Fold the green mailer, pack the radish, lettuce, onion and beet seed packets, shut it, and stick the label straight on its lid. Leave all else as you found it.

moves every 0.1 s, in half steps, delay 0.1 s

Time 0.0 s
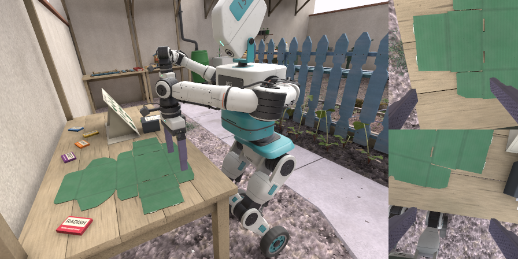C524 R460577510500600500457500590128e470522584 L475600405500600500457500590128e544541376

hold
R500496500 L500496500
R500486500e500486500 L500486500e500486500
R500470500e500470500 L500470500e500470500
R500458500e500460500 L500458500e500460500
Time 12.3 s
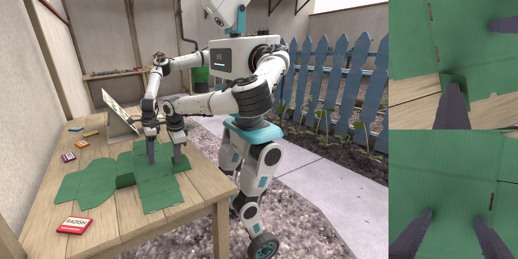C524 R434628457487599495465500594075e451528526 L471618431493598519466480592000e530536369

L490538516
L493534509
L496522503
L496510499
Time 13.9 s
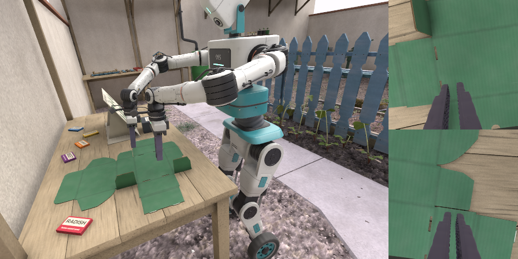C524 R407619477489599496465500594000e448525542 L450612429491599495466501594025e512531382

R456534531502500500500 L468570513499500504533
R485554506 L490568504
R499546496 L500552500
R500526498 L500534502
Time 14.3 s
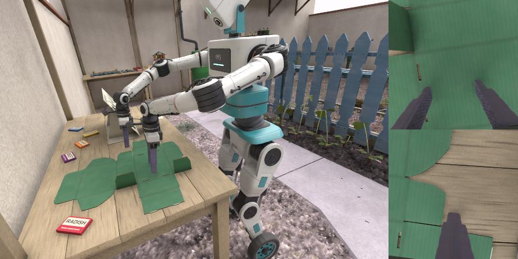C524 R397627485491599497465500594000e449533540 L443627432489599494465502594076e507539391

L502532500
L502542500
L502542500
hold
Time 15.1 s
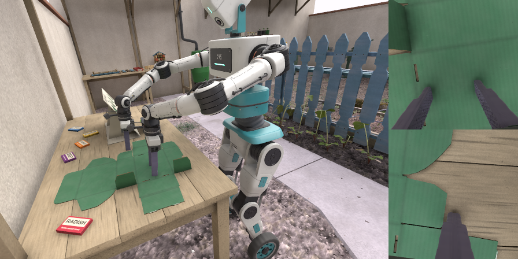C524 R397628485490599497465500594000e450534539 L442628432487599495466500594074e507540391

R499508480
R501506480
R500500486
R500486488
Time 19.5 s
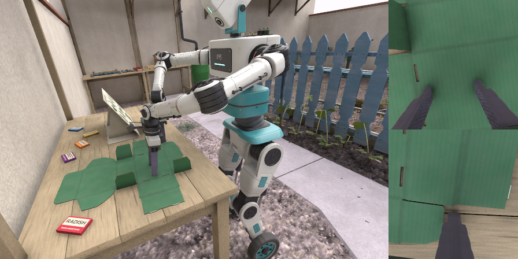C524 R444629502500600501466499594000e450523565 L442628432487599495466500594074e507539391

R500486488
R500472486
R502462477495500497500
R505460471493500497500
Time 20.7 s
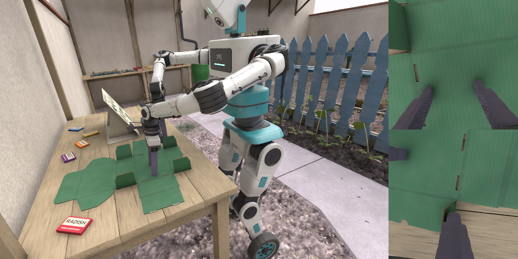C524 R452616481507598482466520592000e449521562 L442628432487599495466500594074e507539391

R510534462
R505538471
R503538479
R500534488
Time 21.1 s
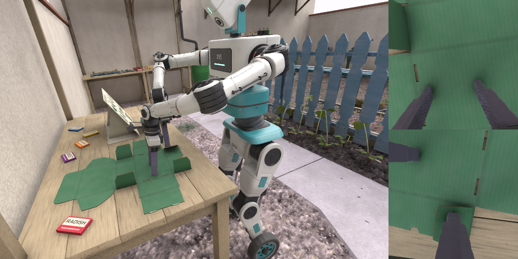C524 R455623473507598481466521592000e448525554 L442628432488599495466500594074e507539391

R499522494
hold
hold
R490466514506500501500
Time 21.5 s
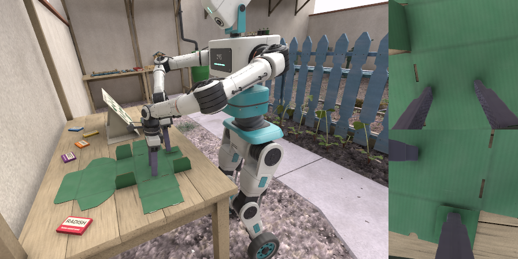C524 R455626471507598480466521592000e448528552 L442628432487599495466500594074e507539391

R487428530512500502500e500440514 Le498520511
R489418544519500505500
R504430552524500508500
R536460549521500507500
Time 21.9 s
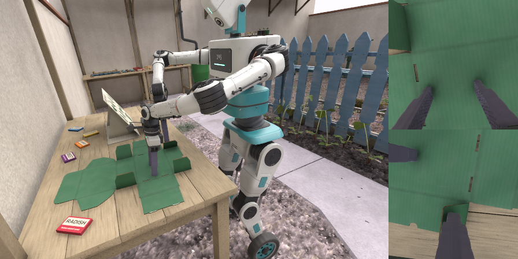C524 R454614477504599489466512593000e448518554 L442628432488599495466500594074e507540391

R563492543515500504500
R564522532
R548544521
R515558506502500498500
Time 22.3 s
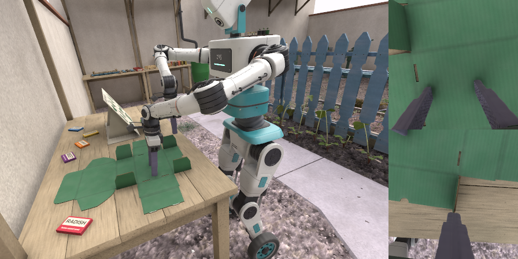C524 R466610487500600499465501594000e449513554 L442628432487599495466500594074e507540391

R485556494
R476530492
R483500493
R478480491e501480504
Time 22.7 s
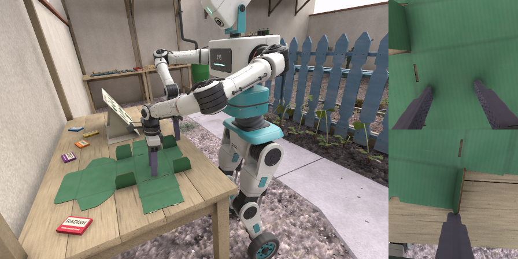C524 R467620487501600500465500594000e448519551 L442628432488599495466500594074e507540391

R472474490
R466470487
R459468484
R451470483
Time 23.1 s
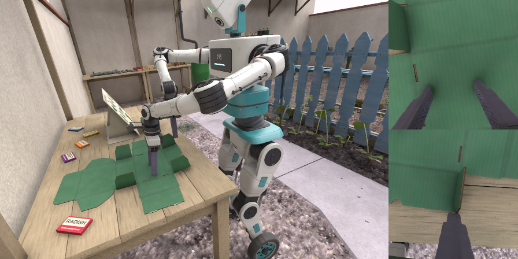C524 R464614486501600500465500594000e448515552 L442628432487599495465500594074e507540391

R446476480
R440482479
R440490479
R442500481
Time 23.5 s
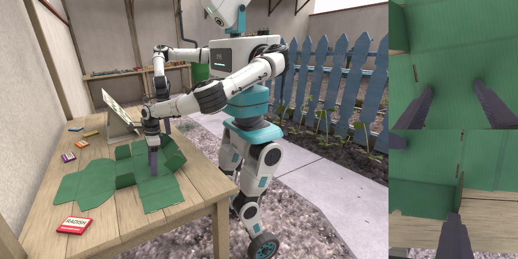C524 R455608482501600500465500594000e449513552 L442628432487599495465500594074e507540391

R447510482
R451516483
R455522487
R458526488
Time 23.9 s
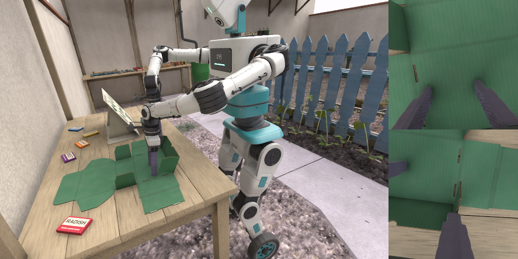C524 R445606478501600500465500594000e448514549 L442628432487599495465500594074e507540391

R464526488
R479522493
hold
hold
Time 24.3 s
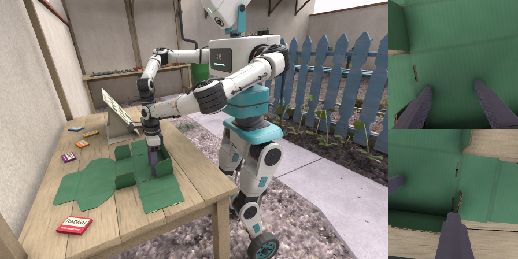C524 R438609476500600500465500594000e448516546 L442628432487599495465500594074e507540391

hold
R516498512
R532480523500496498500e503474530
R528466522500496500500
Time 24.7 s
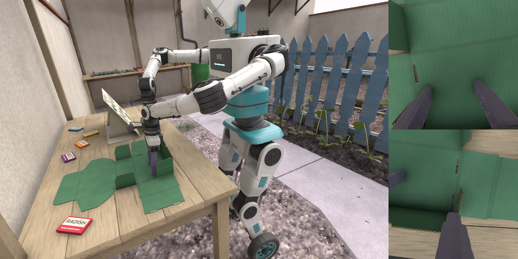C524 R442606479501600500464501593000e448514549 L442628432487599495465500594074e507540391

R511462508
R468474489498500502500
R423488472497500507500
R403502463497500509500
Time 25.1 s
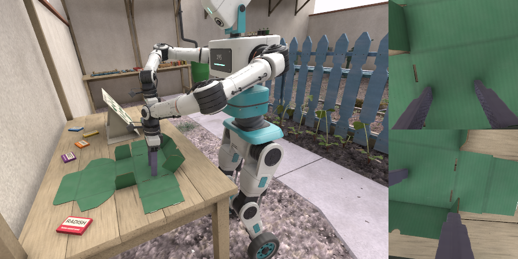C524 R439600478498600498464501593000e449510551 L442628432487599495465500594074e507540391

R398510459498500511500
R396512460496500511500
R396510460494500513500
R396512460494500513500
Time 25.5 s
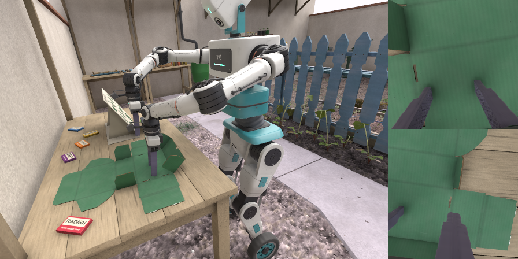C524 R414601469490599495464501593000e449516539 L442628432487599495465500594074e507540391

R398514459496500513500
R409518464498500511500
R418524466497500509500
R426536469494500511500
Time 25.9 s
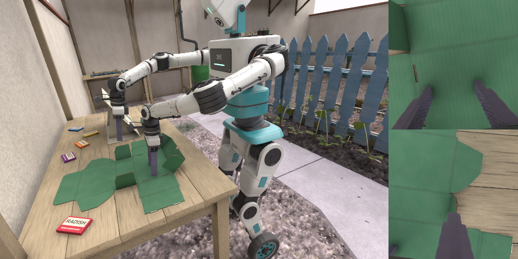C524 R395604461483598493464500593000e452524523 L442628432487599495465500594074e507540391

R434554470489498518500
R448566476487498520500
R472570488492500513500
R489556498497500507500
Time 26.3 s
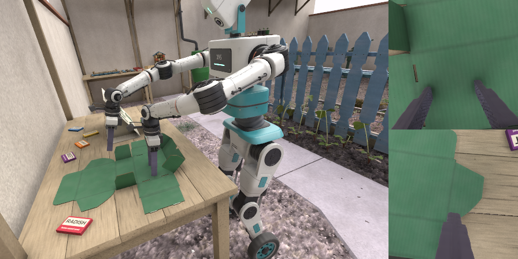C524 R386615457473595486463503593000e455532518 L442628432487599495465500594074e507540391

R496530499
hold
R496506499
hold
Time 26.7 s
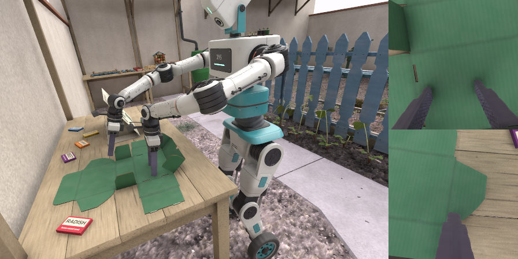C524 R385619457471595486463503593000e455535518 L442628432487599495465500594074e507540391

hold
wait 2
R495508497
R495510497
hold
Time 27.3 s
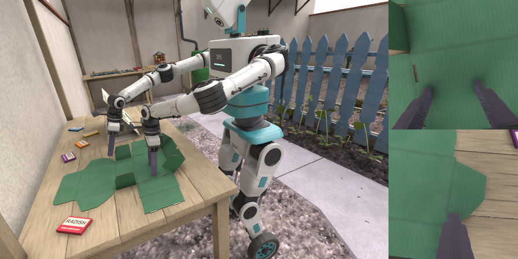C524 R385620457471595485463503593000e456536517 L442628432487599495465500594074e507540391

hold
R507502503501500496500
R515498508505500491500
R515494508507500491500
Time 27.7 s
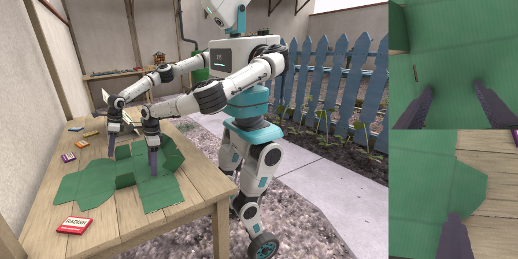C524 R386620457472595486463503593000e455536518 L442628432487599495465500594074e507540391

R515490504507500493500
R515486504505500491500
R517482505505500491500
R524474508505500491500
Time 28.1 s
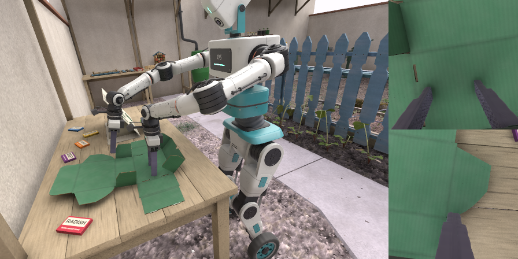C524 R389615459477597490464501593000e454532519 L442628432487599495465500594074e507540391

R532474511505500493500
R541480516e481458546
R548486519
R552496520
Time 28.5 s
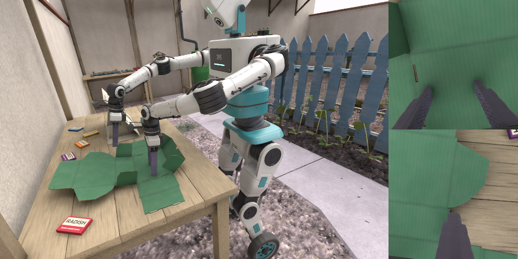C524 R395607461478597491464500593000e450522528 L442628432487599495465500594074e507540391

R554502520
R552510520
R550518518
R546524519
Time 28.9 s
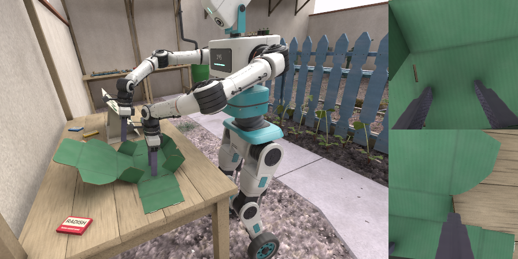C524 R404604465478597491464500593000e449518536 L442628432487599495465500594074e507540391

R543530515
R537534514
R530536513
R518538509
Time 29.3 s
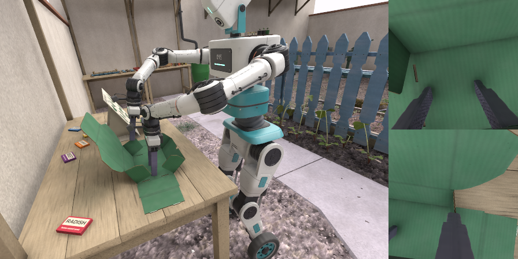C524 R414606469479597492464500593000e449516542 L442628432487599495465500594074e507540391

R503540504501500496500
R496538501
R496538501
hold
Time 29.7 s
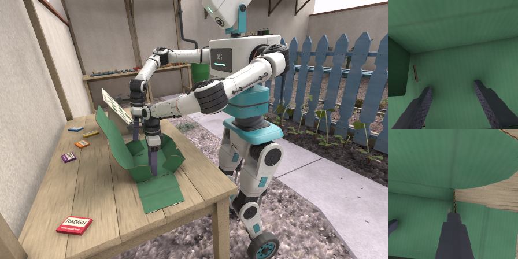C524 R416607469479597492464500593000e449516542 L442628432486599495465500594074e507540391

hold
R501540504
R507542505
R511544506
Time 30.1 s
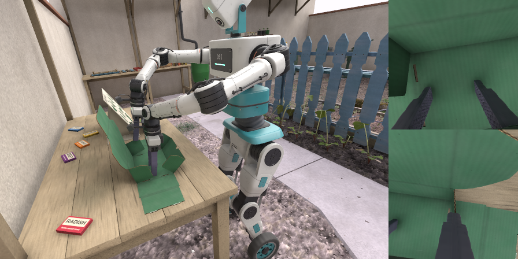C524 R417607469479597492464500593000e448516542 L442628432486599495465500594074e507540391

R509546507
R503544504
R496540503
hold
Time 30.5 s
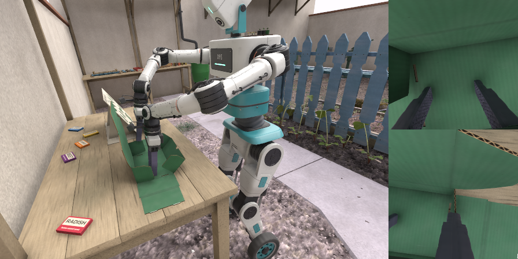C524 R420609470479597492464500593000e448516544 L442628432486599495465500594074e507540391

hold
L506498499500492498500
L504454499502482500500
L494410499503476504500
